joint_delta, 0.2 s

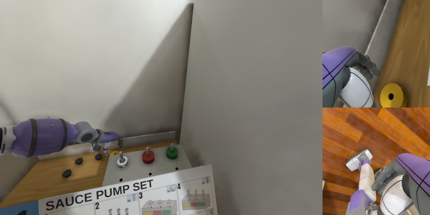R joints -15 23 -25 52 -31 23 -129, -29 -214 472, 75 43 -50, -60 12 -79, 30, tips 15 25 124, 21 69 125, 4 69 126, -12 70 122. L joints 120 67 -121 90 76 -26 10, 562 369 848, 5 13 -99, -93 38 0, 67, tips 15 -6 124, 23 -88 125, 6 -89 125, -10 -40 66. Torso joints 420. Base. Camera 180 18 1331, 88 17 -45, 20 -98 0

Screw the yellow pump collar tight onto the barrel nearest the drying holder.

R500500500500500500500501t500500500i500500500r500500500 L465486500480478531520502t499501500i500499500m500501500r500500500
